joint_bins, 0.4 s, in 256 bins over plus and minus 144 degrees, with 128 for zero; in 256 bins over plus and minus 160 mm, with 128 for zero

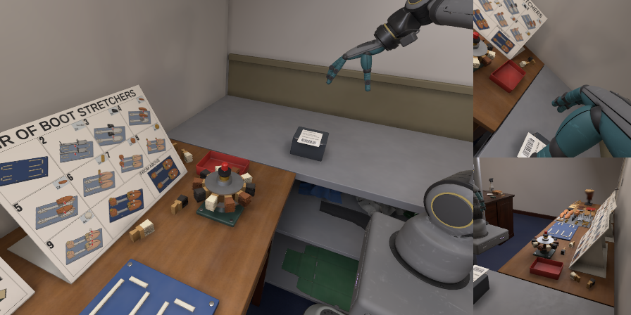R joints 31 -14 -16 101 25 68 -52, 337 -209 317, 1 0 -100, 100 0 1, 81, tips 13 -10 103, 18 89 104, 3 90 105. Torso joints 472. Base. Camera 259 527 486, 41 -75 -53, -86 -51 6

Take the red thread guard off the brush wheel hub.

128 128 128 128 128 128 128 255 128 128 128 128 128 128 128 128 128 128 186 164 132
